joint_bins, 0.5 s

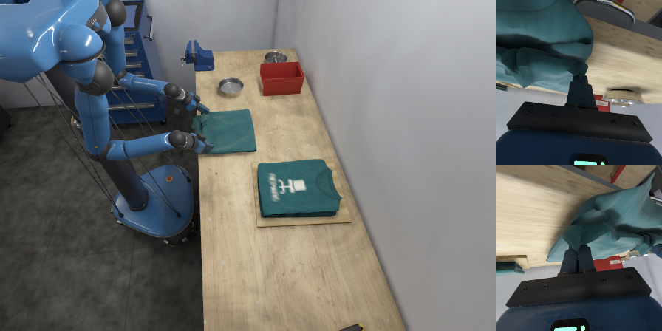R joints -2 -25 122 23 -60 -34, 414 -127 920, 59 36 -72, -52 86 1, 7. L joints -30 -24 122 -26 -62 38, 412 123 922, 69 4 -72, -6 100 0, 2. Torso joints 756. Base. Camera 438 -1027 1991, 11 57 -81, 99 -15 3

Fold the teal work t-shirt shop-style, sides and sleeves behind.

123 126 133 118 132 142 19 129 127 132 130 128 125 0 128 128 128 128
